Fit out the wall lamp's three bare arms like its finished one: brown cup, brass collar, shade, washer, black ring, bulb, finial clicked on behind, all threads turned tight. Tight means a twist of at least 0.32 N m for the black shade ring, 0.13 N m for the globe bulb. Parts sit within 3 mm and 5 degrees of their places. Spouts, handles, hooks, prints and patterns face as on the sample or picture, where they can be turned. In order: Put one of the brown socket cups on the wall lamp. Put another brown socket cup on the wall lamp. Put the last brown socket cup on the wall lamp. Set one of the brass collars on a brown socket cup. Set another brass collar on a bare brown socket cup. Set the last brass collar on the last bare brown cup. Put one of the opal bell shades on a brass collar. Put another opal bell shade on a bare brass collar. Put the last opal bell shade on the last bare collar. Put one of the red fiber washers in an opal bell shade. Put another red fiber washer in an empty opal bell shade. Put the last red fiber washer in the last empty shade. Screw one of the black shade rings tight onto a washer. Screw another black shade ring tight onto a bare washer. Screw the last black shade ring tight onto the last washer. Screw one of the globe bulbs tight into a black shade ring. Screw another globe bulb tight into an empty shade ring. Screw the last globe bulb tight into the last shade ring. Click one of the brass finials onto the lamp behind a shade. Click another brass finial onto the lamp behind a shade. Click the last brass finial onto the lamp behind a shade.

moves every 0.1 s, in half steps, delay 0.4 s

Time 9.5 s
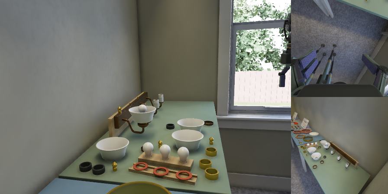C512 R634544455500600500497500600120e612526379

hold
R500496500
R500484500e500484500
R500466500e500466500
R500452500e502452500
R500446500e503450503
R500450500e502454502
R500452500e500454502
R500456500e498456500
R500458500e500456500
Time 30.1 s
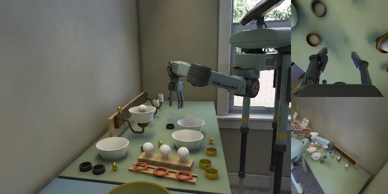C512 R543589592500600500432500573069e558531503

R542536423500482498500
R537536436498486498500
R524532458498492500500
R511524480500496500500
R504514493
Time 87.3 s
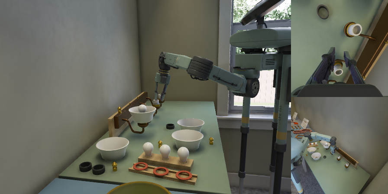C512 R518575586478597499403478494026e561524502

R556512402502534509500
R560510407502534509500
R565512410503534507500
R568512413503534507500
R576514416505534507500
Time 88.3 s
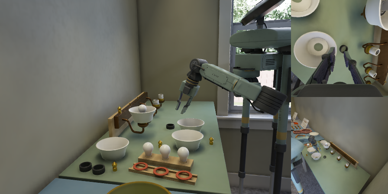C512 R545580537466592521422460548026e619557459

R549532466504520501500
R527526481502510498500
R508518493501504496500
R501508496500502498500
R500502498
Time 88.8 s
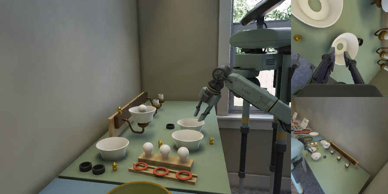C512 R565586519468588534441453566026e652582464

hold
hold
hold
hold
R497510505
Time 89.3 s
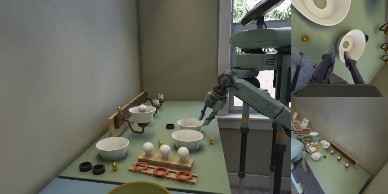C512 R568590517469588537445452568026e657587467

R494522511
R488538518
R485544519
R486538517
R491526512
R494514507
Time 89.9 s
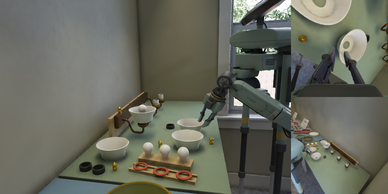C512 R567593518470588537445452568026e656588467

hold
hold
R500500500500500500474
hold
hold
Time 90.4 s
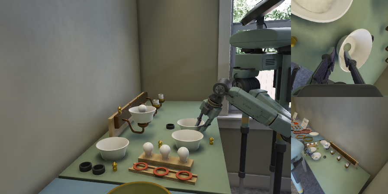C512 R565600521470588537445452568026e655594469

hold
hold
hold
hold
hold
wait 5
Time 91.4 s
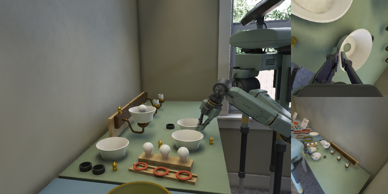C512 R565600521470588537445452568004e654594469

hold
R500486500
R497468503
R491442514
R481422529
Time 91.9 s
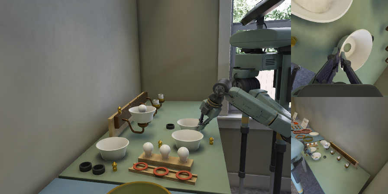C512 R565600521470588537445452568003e654594469

R467414548
R456420568
R449436583
R447446593
R448458595
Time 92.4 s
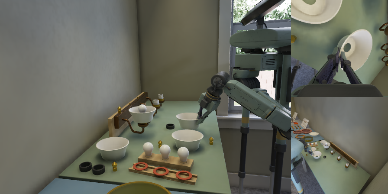C512 R563590524470588537444453568003e647584464

R449464599
R452472604
R456476607
R460478606
R464478607
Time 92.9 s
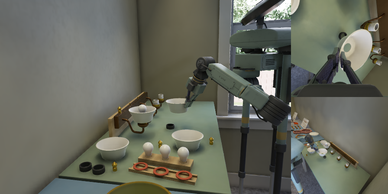C512 R551574545470588536444453569003e618562459

R466478609
R471476612
R475478613
R480478610
R484480611
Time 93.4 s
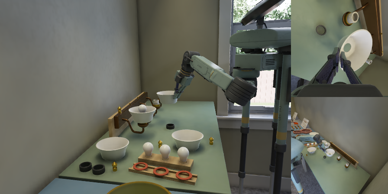C512 R540568572470588536444453569003e589544470

R488478612
R491482615
R495484614e442484606
R499492615e441504610
R502502613e451504610
